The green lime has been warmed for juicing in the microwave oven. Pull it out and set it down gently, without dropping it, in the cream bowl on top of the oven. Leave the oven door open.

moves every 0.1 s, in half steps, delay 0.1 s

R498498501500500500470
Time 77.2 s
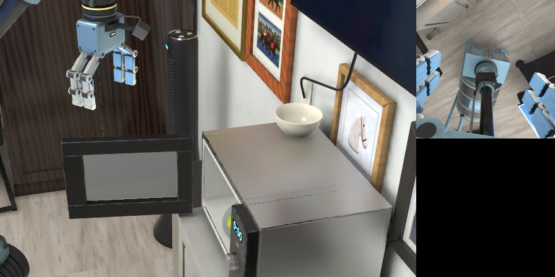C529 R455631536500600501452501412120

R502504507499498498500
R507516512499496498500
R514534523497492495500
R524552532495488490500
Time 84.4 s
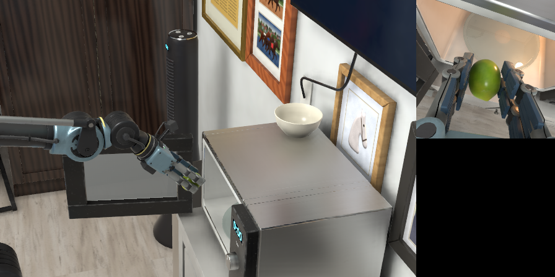C529 R493720609566571525536500407044

R502384528498498506500
R524390534498498506500
R543396539498498506500
R562408545499498504500
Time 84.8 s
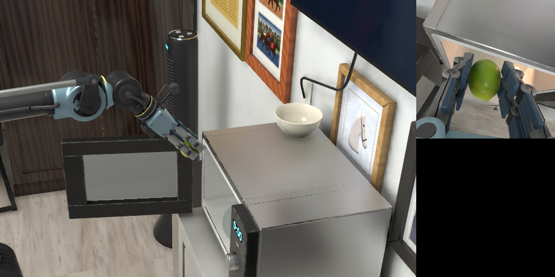C529 R497698614563574525537500407044

R576420547499498504500
R586432548499498504500
R592442549499498504500
R596450550497498503500
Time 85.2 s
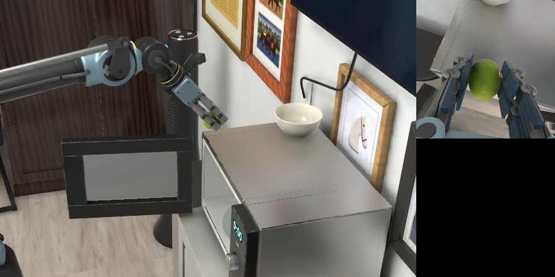C529 R511684623560576525538500407044

R598456549497498503500
R602464550499498504500
R604472551499498502500
R604484551499498502500
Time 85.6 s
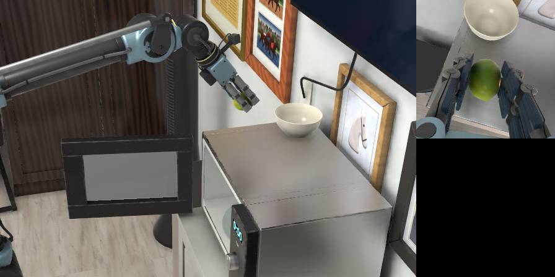C529 R535676634556579524539500408044

R603496548499498504500
R598510545499498504500
R587518539497498503500
R564520531498498501500
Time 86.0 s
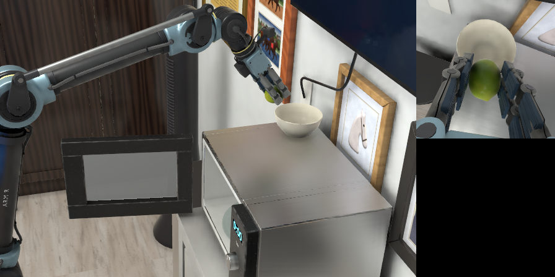C529 R555677643553581524541500409044

R543520523
R520510512500500500500
hold
hold
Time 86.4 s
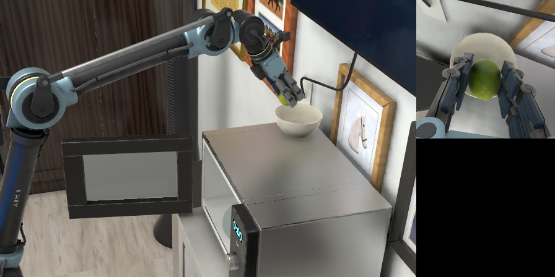C529 R561680646552582523541500409044

R498498501
R499500502
R505508505
R512518508
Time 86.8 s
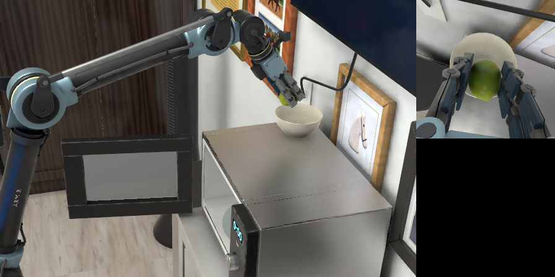C529 R562681646552582524541500409044

R523536513
R527550514
R523560513
R514562508
